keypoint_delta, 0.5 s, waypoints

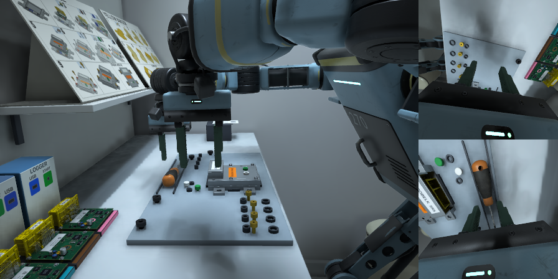R -113 233 805, 0 100 0, -100 0 6, 38. L -21 156 504, 0 100 0, -100 0 6, 50. Base. Camera 308, -1 23 97, 100 4 0

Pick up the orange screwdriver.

R501521499500500500500500500 L500500500 B500500500
